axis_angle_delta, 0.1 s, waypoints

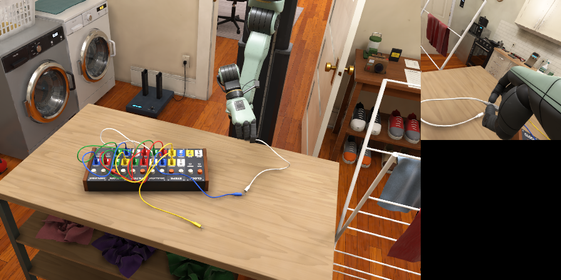R 560 83 167, 12 28 -95, 88 41 23, 0, tips 23 42 129, 25 66 131, 8 54 76, -14 52 67. Base. Camera 1662 220 993, -77 -20 -60, -30 95 6

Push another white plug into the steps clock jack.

position: -2.1 -0.7 -2.3; rotation: 0.33 -0.91 -0.25 2.7; thumb: 0.1 0.7 -0.3; index: 0.2 -0.8 -0.4; middle: 0.0 0.0 0.0; ring: 0.0 0.0 0.0
base: 0.0 0.0 0.0
